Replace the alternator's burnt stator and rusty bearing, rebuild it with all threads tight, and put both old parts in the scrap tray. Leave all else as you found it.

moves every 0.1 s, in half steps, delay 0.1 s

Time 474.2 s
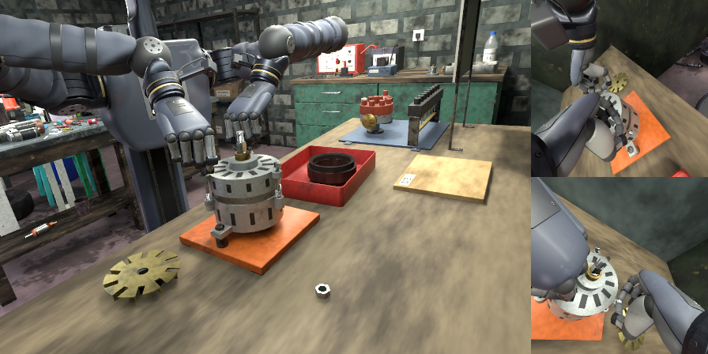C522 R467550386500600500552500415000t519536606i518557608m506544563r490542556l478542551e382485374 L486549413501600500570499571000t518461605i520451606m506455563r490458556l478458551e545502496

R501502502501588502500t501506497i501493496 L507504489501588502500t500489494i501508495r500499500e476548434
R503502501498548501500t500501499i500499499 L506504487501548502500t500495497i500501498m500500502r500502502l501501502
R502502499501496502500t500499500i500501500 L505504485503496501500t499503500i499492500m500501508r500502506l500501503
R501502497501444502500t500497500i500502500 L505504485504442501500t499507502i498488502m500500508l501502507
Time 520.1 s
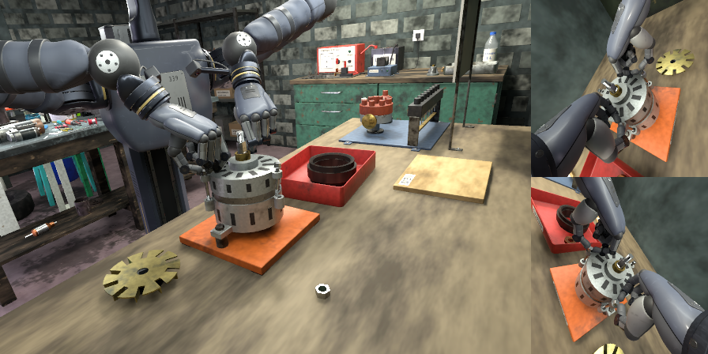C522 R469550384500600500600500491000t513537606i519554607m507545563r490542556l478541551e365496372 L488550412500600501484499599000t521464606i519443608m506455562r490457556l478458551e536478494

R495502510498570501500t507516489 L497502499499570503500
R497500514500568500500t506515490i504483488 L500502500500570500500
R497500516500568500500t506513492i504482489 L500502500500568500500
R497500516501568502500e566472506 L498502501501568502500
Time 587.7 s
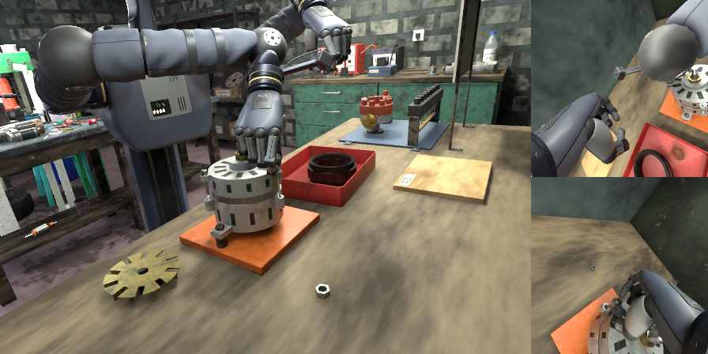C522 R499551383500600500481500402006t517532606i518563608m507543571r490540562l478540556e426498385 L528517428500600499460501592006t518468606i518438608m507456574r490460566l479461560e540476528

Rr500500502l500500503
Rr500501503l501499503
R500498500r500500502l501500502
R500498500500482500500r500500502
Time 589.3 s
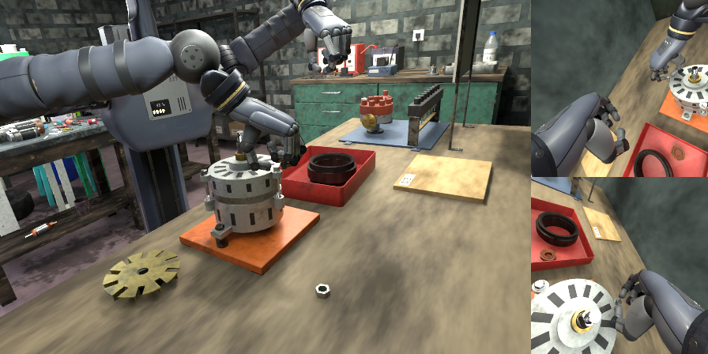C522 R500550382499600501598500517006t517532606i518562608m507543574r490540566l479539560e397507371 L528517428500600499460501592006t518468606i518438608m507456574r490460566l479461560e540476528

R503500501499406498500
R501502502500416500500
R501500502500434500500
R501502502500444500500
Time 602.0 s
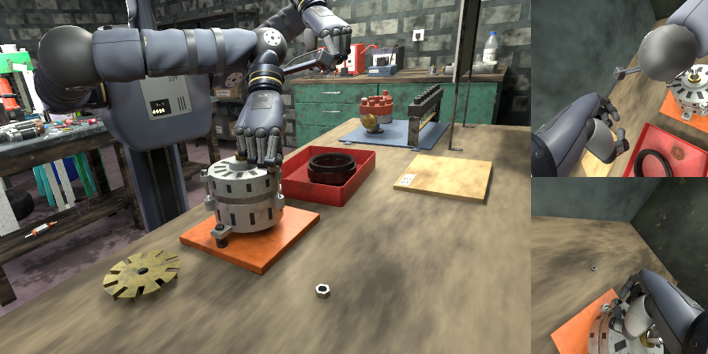C522 R499551383500600500481500402007t518531606i518562608m506544574r490541565l478539559e426498386 L528517428501600499460501592006t518468606i518438608m507456574r490460566l479461560e540476528

Rt499501500r500499501
R501498502i500498500
Rt500505498i501494498m500500498r500500498l500500499 L500500500
R500498500500484500500t500501500i500499500m499500500r499500500l500499500
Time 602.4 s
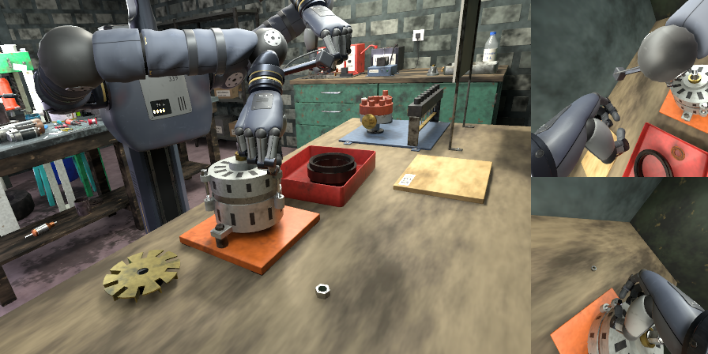C522 R499551383500600500481500402005t518532606i518561608m506544574r490540566l479539559e426498386 L528517427500600499460501592006t518468606i518438608m507456574r490460566l479461560e540476528

R499498498500454500500i500502500m500500501r500500501
R499500498500434500500t500498501r500500501
R497500499500428500500l501500500e439498467
R497502499500444500500 L498500501
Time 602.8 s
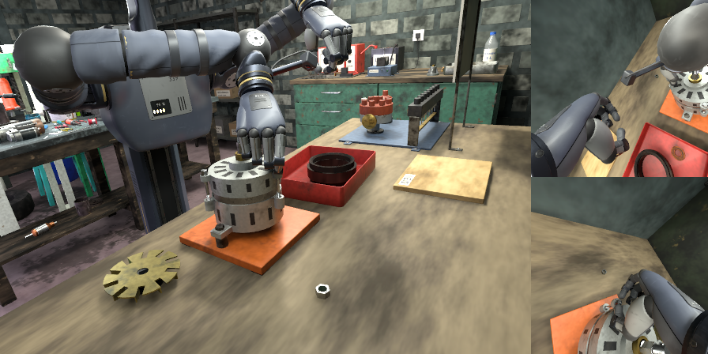C522 R499551383500600500517500402005t518533606i518562607m506544574r490540566l478539559e420498381 L528517427500600499460501592006t518468606i518438608m507456574r490460566l479461560e540476528

R500500500499474498500
hold
R501500502500500500500
R500500500
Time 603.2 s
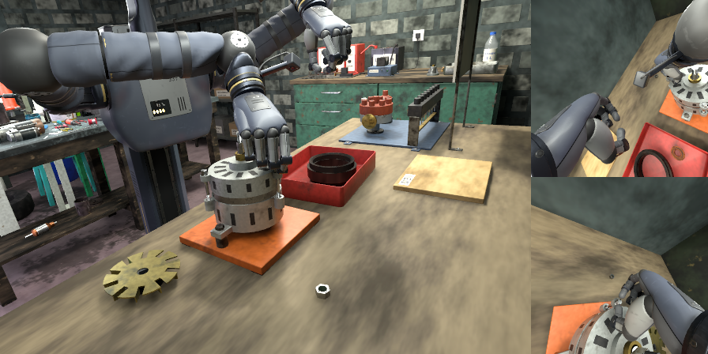C522 R499551383500600500536499407005t518533606i518562607m506544575r490540566l479539559e414498378 L528518428500600499460501592006t518468606i518438608m507456574r490460566l479461560e540476528

hold
Rt500505500i500496500
hold
Ri501495500
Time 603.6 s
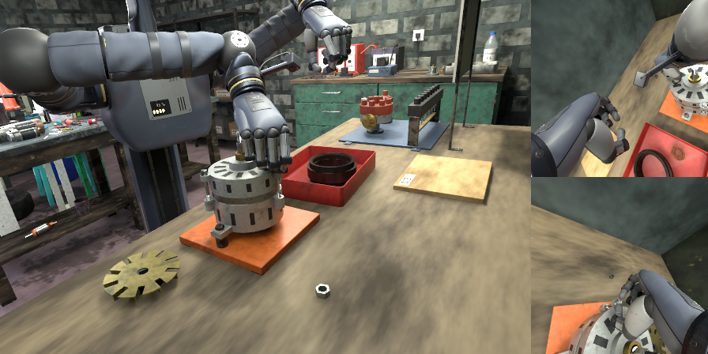C522 R499551383500600500535500407002t518535606i518560608m506544575r490540566l479539559e414498378 L528517428500600499460501592006t518468606i518438608m507456574r490460566l479461560e540476528

Rt500497500i500498500
Rt501507495i502492495m500500498r500500499l500500499
Rt502517489i503484489m500500497r500500497l500500498
Rt502515491i503486491m500500497l501500497
Rt501511494i501488493m500500497r500500497
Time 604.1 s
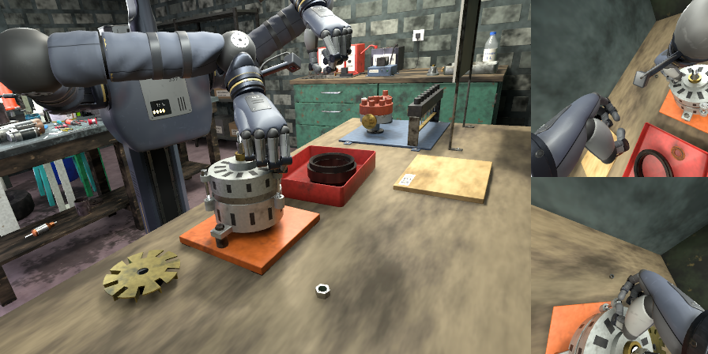C522 R499551382500600500535500406000t518536606i519558607m506544573r490540565l479539558e414498378 L528517428500600499460501592006t518468606i518438608m507456574r490460566l479461560e540476528

Rt502513493i503487492m500500497r500500497l501501497
Rt502515491i503484490m500500497r500500497
Rt503518489i504482488m500500497r500500497l500500498
Rt503520487i504480486m500500497r500500497l500500498
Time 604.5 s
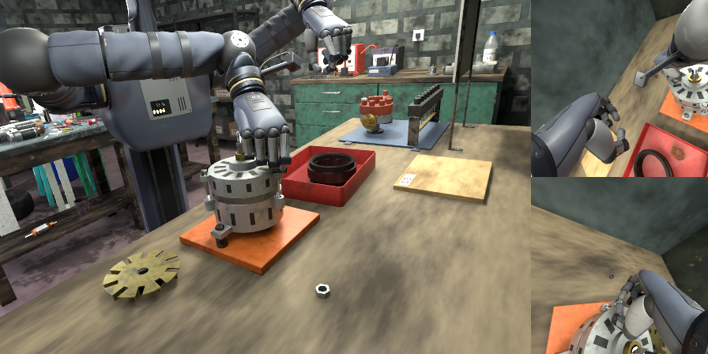C522 R499551383500600500536500407000t517536606i518558608m507544569r490540561l479540555e414498378 L528517428500600499460501592006t518468606i518438608m507456574r490460566l479461560e540476528

Ri504480485m500500497l500500498
R498500501500516500500t503522485i504478484m500500497r500501498l500501498
R498502501500542500500t504523484i505477483m500500497e532492518
R496502501502562499500t504525482i505476481m500501498r500501499l500501499
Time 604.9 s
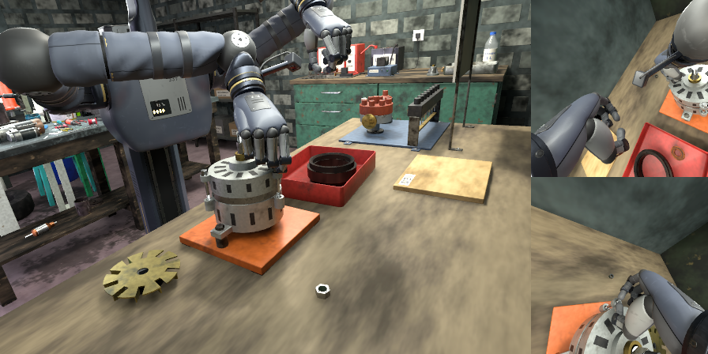C522 R499551383501600500531500405000t517536606i519558608m507544565r490540558l479540552e415498379 L528517428500600499460501592006t518468606i518438608m507456574r490460566l479461560e540476528

R496502501501570502500r499501499l500501499
R496502501501556502500
R496502501
R496502501500506500500r500502499l500501500
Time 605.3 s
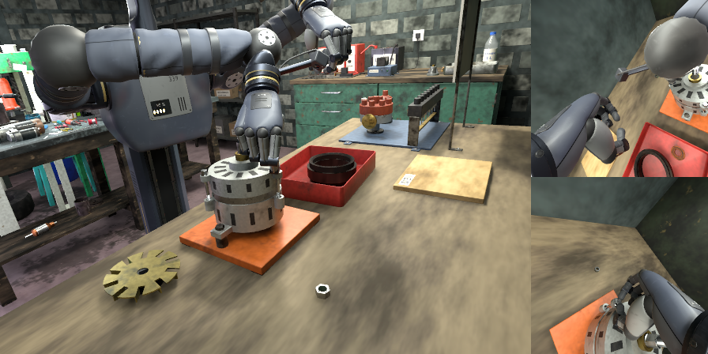C522 R499550383500600500487500401000t515537606i519557608m507545563r490541557l478541551e425498385 L528518428500600499460501592006t518468606i518438608m507456574r490460566l479461560e540476528

hold
hold
R499502503500528500500e522482520
R499504503502558499500e543462542
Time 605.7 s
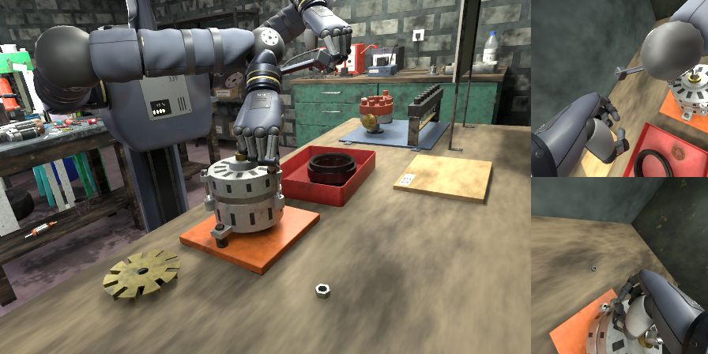C522 R499550383500600500484500401000t516537606i519557608m507545563r490543556l478542551e425498385 L528517428500600499460501592006t518468606i518438608m507456574r490460566l479461560e540476528

R501502502501568502500
R501502504500564500500
R501502502502540499500
hold
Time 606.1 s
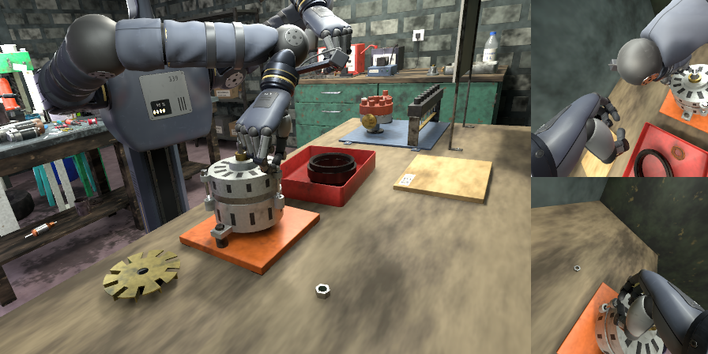C522 R499550383500600500442500419000t514537606i519557608m507545563r490543556l478542551e434495393 L528518428500600499460501592006t518468606i518438608m507456574r490460566l479461560e540476528

R501502502500502500500t509525481
hold
Rt507520487i504482487
Rt502507496i501493496
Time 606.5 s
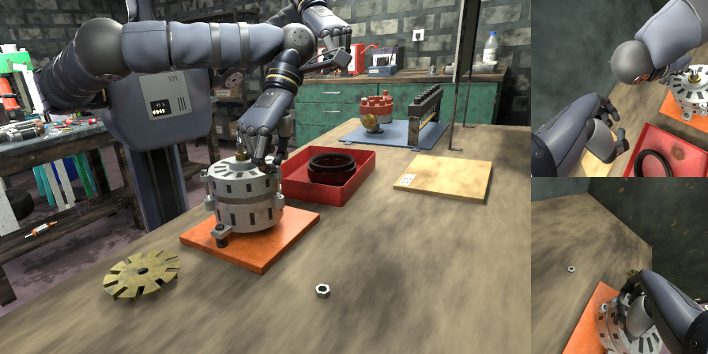C522 R499550384500600500437500423000t514537606i519557608m507545563r490543556l478542551e436496394 L528517428501600499460501592006t518468606i518438608m507456574r490460566l479461560e540476528

Rt499499500i500501500
Rt499498500i500502500
Rt500496500i500504500
R500502500t500495500i500504500
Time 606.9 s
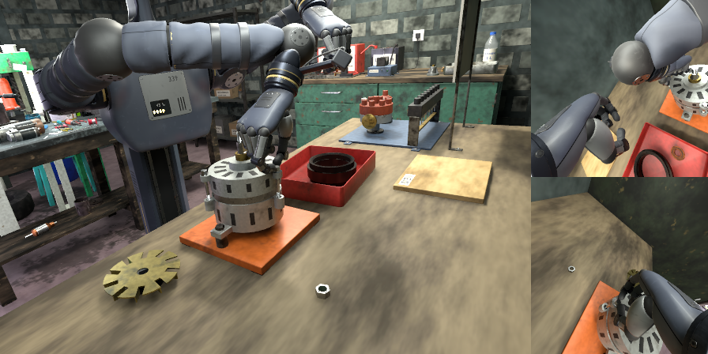C522 R499551384500600500437500423001t514536606i519558608m507545563r490543556l478542551e436496394 L528517428500600499460501592006t518468606i518438608m507456574r490460566l479461560e540476528

Rt502496500i500504500m500499505r500498503l501498503
Rt502498500i499502500m500498507r500497504l500499503
Rt502499500m500499507r500500505l500499504
Rt502500500m500500506r500500503l500499502
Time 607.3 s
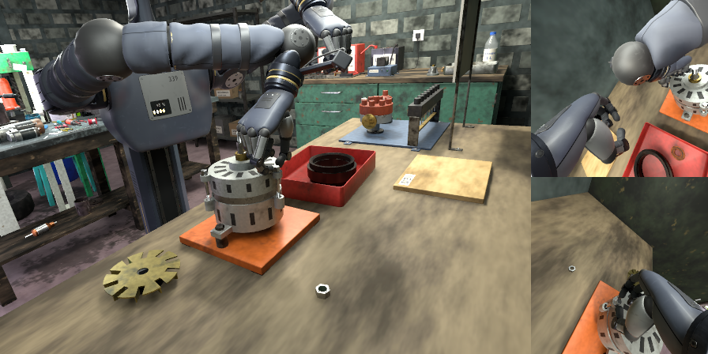C522 R499551384500600500437500422006t516532606i518562608m507543569r490541559l478541554e436496394 L528517428500600499460501592006t518468606i518438608m507456574r490460566l479461560e540476528

Rl500500502
Rr500500502l501499504
Rm500500501r500500502l501499503
Rm500500501r500499504l501499503
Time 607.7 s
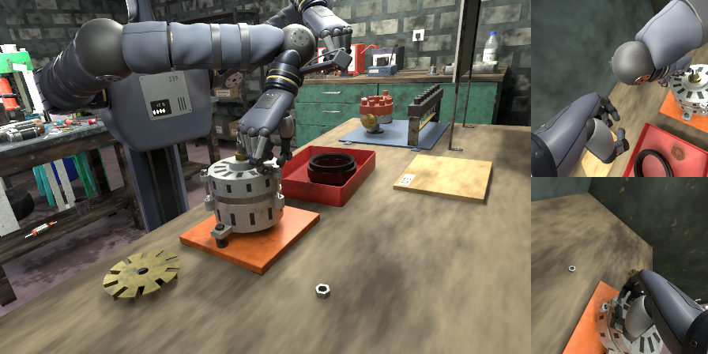C522 R499551384500600500437500422006t517532606i518563608m507543573r490541563l478540558e436496394 L528517428500600499460501592006t518468606i518438608m507456574r490460566l479461560e540476528

R502498499t501503499i501497499r500499502l500500501
R501498497500492500500t500501500i500499500r500500502l500500501
R501498497500456500500r500500501e472476482
R499498496500416500500t500499501
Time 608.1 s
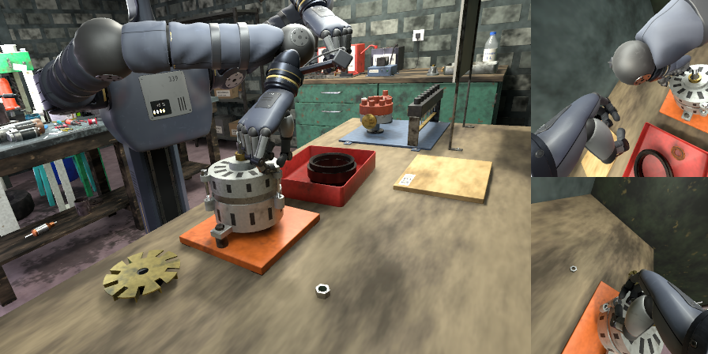C522 R499551383500600500442500418004t518533606i518561607m507543574r490540566l478539560e436496394 L528518428500600499460501592006t518468606i518438608m507456574r490460566l479461560e540476528

R497498497500398500500e428468454
R497500499500396500500
R499500498500396500500
R501500497500398500500
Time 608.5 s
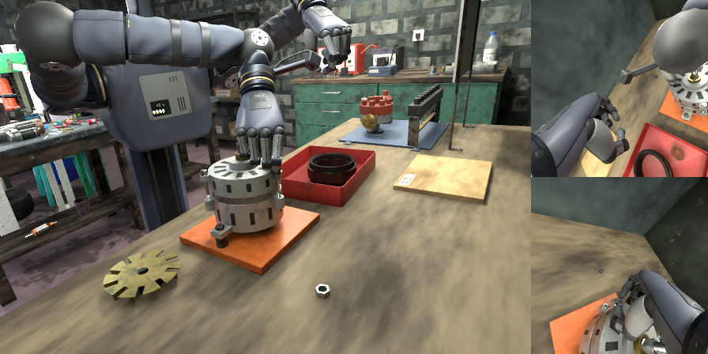C522 R499551383500600500514500401005t518532607i518562608m507543574r490540566l478539560e421490385 L528517428500600499460501592006t518468606i518438608m507456574r490460566l479461560e540476528

R499500498499418498500
R499500498501438497500
R502502499502446499500
R502502499500452500500
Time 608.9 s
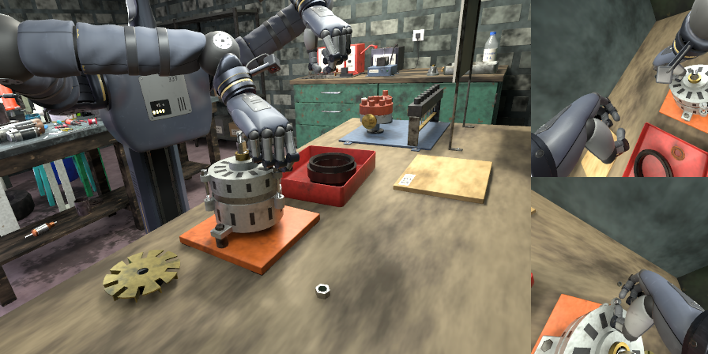C522 R499550382500600500566500425005t518532607i518562608m507543574r490540566l478539560e406493377 L528517428500600499460501592006t518468606i518438608m507456574r490460566l479461560e540476528

R500500500500470500500
hold
hold
hold
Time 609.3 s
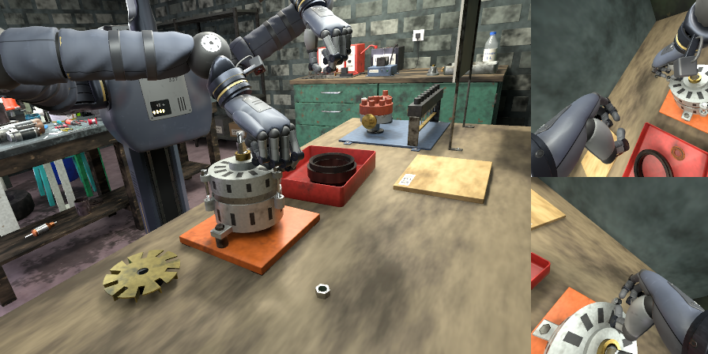C522 R499551382500600500579500439005t518532607i518562608m507543574r490540566l478539560e402495374 L528517428500600499460501592006t518468606i518438608m507456574r490460566l479461560e540476528

Rt500505500i501495501
hold
Ri501495500
Rt500498500i500498499
